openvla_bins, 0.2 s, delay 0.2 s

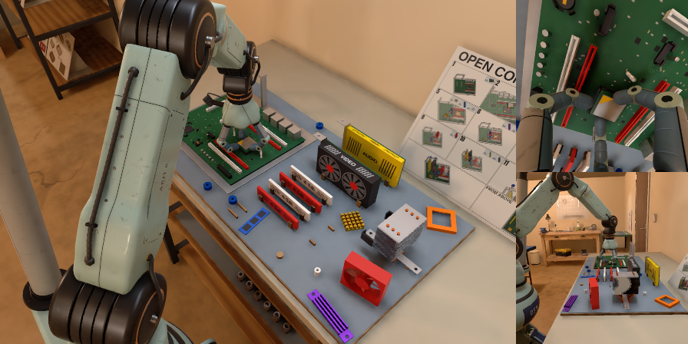R -37 -67 1043, 4 70 72, 83 -42 37, 35, tips 0 -22 130, 25 11 132, -24 11 132. Base. Camera 726, -4 -70 -71

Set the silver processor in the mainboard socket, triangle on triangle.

128 128 128 128 128 128 37 128 128 128 128 128 128 128 128 128 128 128 128
